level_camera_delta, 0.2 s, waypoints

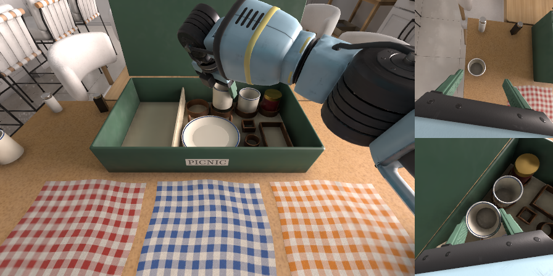R 50 299 470, 31 87 38, 76 1 -65, 65. L -533 208 244, 10 88 46, 98 -2 -18, 88. Base. Head 0 48. Camera 391, 0 74 67, 100 0 0

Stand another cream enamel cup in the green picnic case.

R500504500500500500490 L500500500500500500500 B500500500
